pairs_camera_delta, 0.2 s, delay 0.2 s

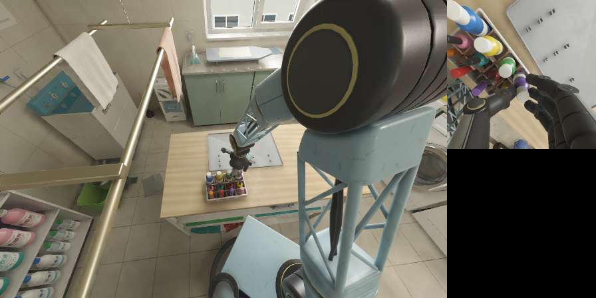R 85 114 838, 4 54 84, 52 -73 44, 21, tips 0 -21 176, 30 16 178, 0 23 179, -30 18 177. Base. Head 31 53. Camera 875, 0 -60 -80

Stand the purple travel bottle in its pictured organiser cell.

position x=+0 y=+12 z=+16 rotation rx=+0.1 ry=+0.0 rz=+0.0 grip=-15 thumb thumb_x=+0 thumb_y=+3 thumb_z=-1 index index_x=+0 index_y=+0 index_z=+0 middle middle_x=+0 middle_y=-5 middle_z=-1 ring ring_x=+0 ring_y=+0 ring_z=+0 | base forward=+0 left=+0 turn_left=+0.0 | head pan=-0.1 tilt=+0.0
